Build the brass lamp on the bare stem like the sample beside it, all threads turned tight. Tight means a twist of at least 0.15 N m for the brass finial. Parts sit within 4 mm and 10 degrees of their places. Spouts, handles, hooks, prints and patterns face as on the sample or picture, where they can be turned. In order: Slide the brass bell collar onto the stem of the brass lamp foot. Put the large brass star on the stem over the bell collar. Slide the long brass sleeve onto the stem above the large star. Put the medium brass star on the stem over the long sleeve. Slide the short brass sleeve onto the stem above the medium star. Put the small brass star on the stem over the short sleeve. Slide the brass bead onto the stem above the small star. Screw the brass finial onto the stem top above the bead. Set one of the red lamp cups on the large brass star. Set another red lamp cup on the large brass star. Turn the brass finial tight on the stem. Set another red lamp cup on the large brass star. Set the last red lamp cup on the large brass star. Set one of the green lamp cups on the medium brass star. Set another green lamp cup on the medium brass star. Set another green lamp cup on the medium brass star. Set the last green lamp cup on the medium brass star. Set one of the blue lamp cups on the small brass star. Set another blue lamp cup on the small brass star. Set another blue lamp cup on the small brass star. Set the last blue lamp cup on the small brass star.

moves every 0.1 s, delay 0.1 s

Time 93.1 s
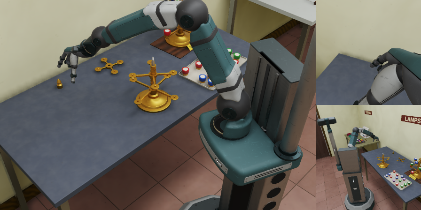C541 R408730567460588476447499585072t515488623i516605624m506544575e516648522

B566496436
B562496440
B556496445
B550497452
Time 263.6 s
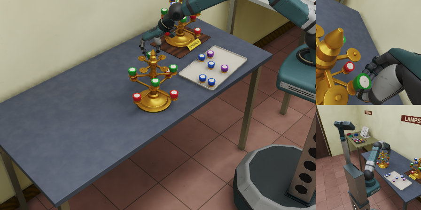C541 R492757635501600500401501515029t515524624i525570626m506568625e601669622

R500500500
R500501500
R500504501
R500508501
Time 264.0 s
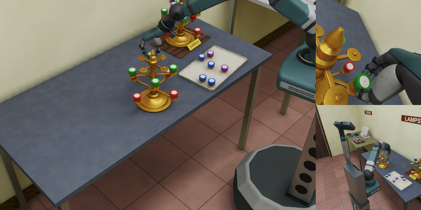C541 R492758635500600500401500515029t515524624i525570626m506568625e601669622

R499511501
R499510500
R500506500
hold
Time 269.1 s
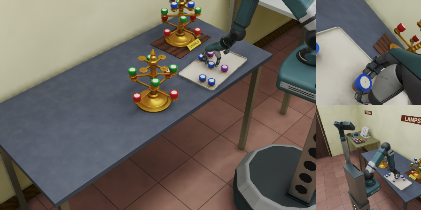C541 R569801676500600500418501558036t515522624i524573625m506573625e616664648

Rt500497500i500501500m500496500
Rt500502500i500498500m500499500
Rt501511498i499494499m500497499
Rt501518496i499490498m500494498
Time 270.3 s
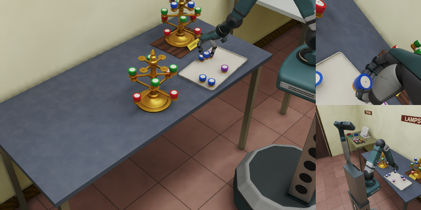C541 R557778667500600500412500547030t515524624i524570626m507569625e626651634

R462470467500490500500
R461470467500490500500
R461470467500491500500
R462470467499492500500
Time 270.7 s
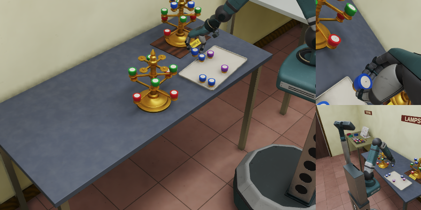C541 R541765654501600500406500534030t515525624i524570626m506569625e627649627

R462471467499492501500
R462471467500492501500
R461471467500492500500
R461471467500492500500
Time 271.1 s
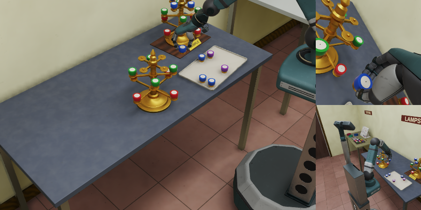C541 R527754642500600500403500524030t515525624i524570626m506569625e625649623

R461473467500493501500
R462476467500493501500
R467483470500494500500
R474494477500496500500
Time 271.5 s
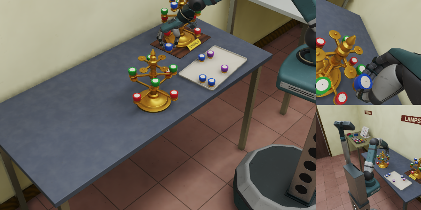C541 R511743629500600500401500513030t515525624i524570626m506569625e620652619

R484500485500498501500
R493501493500499501500
hold
hold
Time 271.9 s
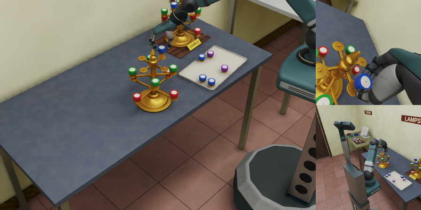C541 R505743624500600500400500510030t515525624i524570626m506569625e615656617

hold
R501504501
R501509501
R501512501
R500511501
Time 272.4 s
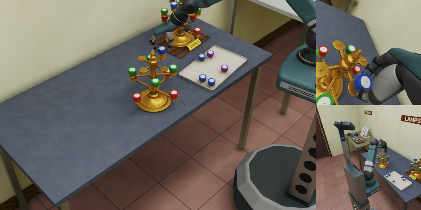C541 R505745624500600500400500510030t515525624i524570626m506569625e614656617

hold
R500502500
hold
hold
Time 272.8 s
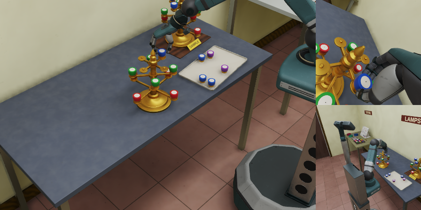C541 R505748624500600500400500510030t515525624i524570625m506569625e613657617

hold
hold
hold
R501501500
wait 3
Rt500509498i499494499m500496499
R500500500t500501500i500500501m500499500
Rt500498500i500502500m500502500
R499498500t500496500i500504500m500504500
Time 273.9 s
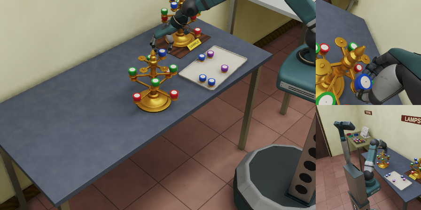C541 R505747624500600500400500510033t515523624i524571626m506570625e613657617

R500488500t500491500i500509499m500510500
R501477502t500491500
R505478510500502500500t500494500m501506500
R510487521500504500500t500501500i500499500m501499500
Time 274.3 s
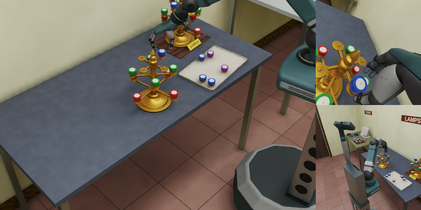C541 R506741626500600500401500511050t515514624i524579625m506579625e616655617

R517502532500506500500i500497500
R524512540500508500500
R528520542500509500500
R530524541500508500500
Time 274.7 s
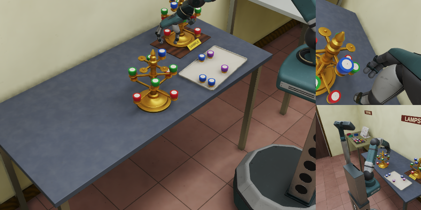C541 R515744641500600500402500521045t515517624i524577625m507577625e621652622

R530528539500508500500
R530529538500508500500
R530529538500508500500
R531529537500508499500
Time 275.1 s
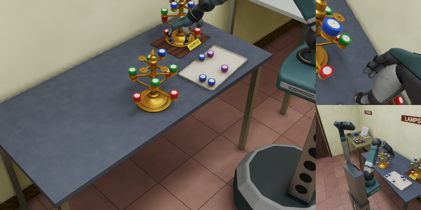C541 R528757656499600500406500533045t515517624i524577625m507576625e623651627

R531529537500509499500
R530529538500509500500
R530529538500509500500
R531529537500509500500
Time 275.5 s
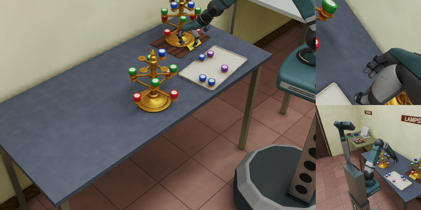C541 R540769671500600500411500545044t515517624i524577625m507576625e623653634

R531530537500509500500
R530531537501509500500
R529533536501509500500
R527534533500508500500
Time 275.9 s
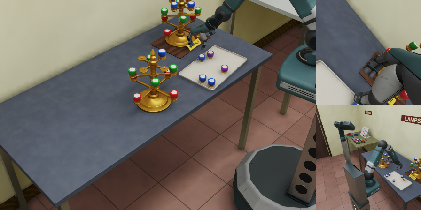C541 R553782686500600500418500557044t515517624i524577625m507576625e621658643

R521532525500506500500
R514528516500504500500
R507517508
hold
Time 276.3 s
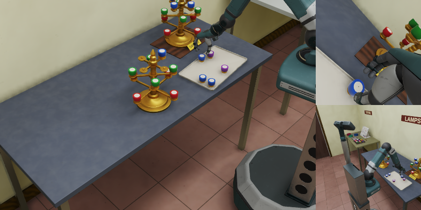C541 R559794693500600500422500562044t515517624i524577625m507576625e618665651

R501500501
hold
R500501501500500500500
R500508501
R500515501
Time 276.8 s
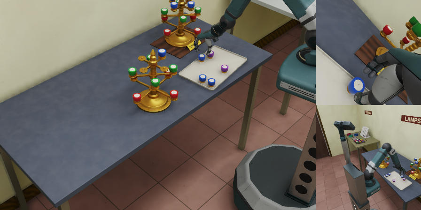C541 R559794693500600500422500562044t515517624i524577625m507576625e618666651

R500516501
R500514500t500505500i500494500m500494500
R500509500t500501500i500499500m500499500
R500504500t501508499i500497499m500497499
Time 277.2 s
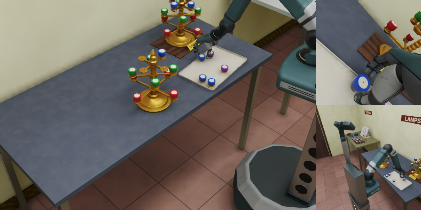C541 R559801693500600500422500562040t515519624i524574625m507574625e615670654

Rt500504500i500495500m500495500
Ri500496500m500496500
Rt500503501i500500501m500496501
Rt500499500i499500500
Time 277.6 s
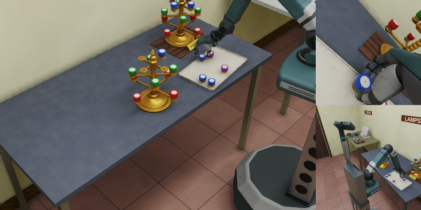C541 R559801693500600500422500562033t515522624i524571625m507570625e615670654

R500498500t500507498i499496499m500497499
R500486500t501514496i499492498m500494497
R498472499t501514497i500493499
R491461492500498500500t501513497
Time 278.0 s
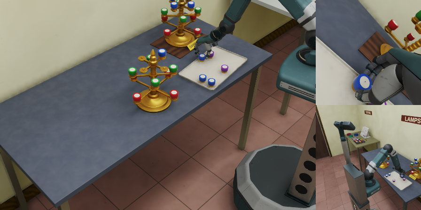C541 R559797693500600500422500562031t515524624i523571625m507569625e617666652

R483458484500495500500
R474460476500493500500t501515497i499492498m499493498
R468464471500491500500t501516496i499491498
R465467468500490500500t502517496m499492498
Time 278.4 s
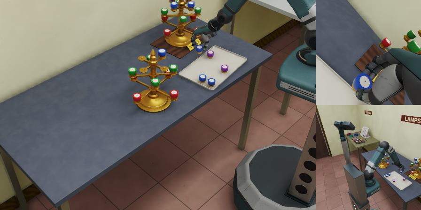C541 R551781686500600500417500556030t515524624i524570625m506569625e621657642

R464469466500491500500t502519495i499490497m500491497
R463470465500491500500
R462471465500491500500
R462471464500491500500
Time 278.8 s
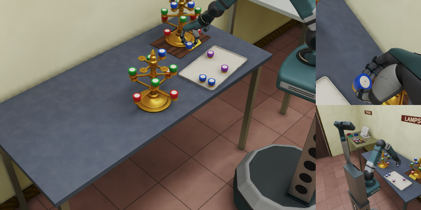C541 R536768672500600500410500544030t515525624i524570625m506568625e620655634

R463471464500492500500
R463470464500492500500
R463471464500492500500
R463471464500492501500
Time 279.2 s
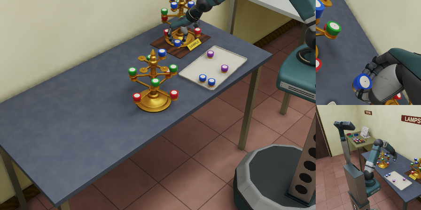C541 R520755658501600500405500532030t515525624i524570625m506568625e618655628

R463471464500493501500
R464471463500493500500
R464472463500493500500
R464473462500493500500
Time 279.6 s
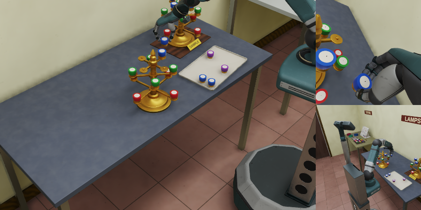C541 R504743643501600500402501521030t515525624i524570625m506568625e612658623

R465473461500493501500
R468475459500493501500
R471479455500493501500
R475486451500492501500
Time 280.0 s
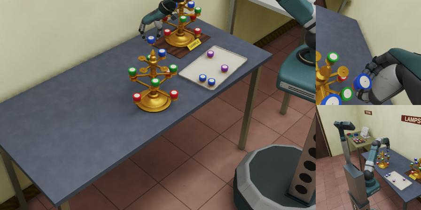C541 R490732627500600500401500511030t515525624i524570625m506568625e604665618

R481494448500492500500
R491508450500492500500
R500522456500493500500
R505530469
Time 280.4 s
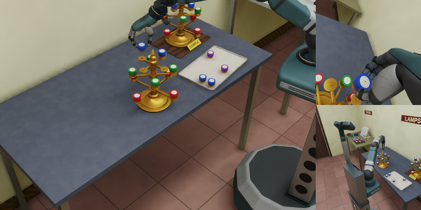C541 R483733606501600500400501499030t515525624i524570625m506568625e600670610

R505529483499498501500
R504518493500499501500
R502506498
hold
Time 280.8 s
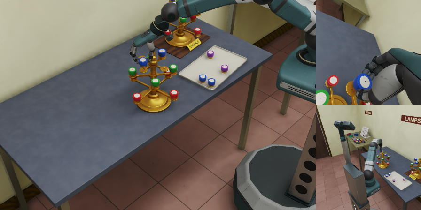C541 R485743600500600500400500496030t515525624i524570625m506568625e600670609

hold
R500505500
R500509500
R501511500
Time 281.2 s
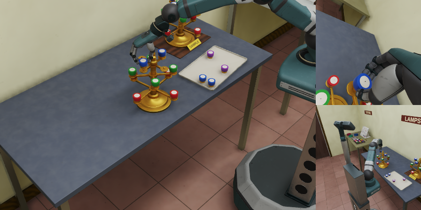C541 R485744600500600500400500496030t515525624i524570625m506568625e599671609

R501510499
R501506499
Rt503519495i498490498
hold
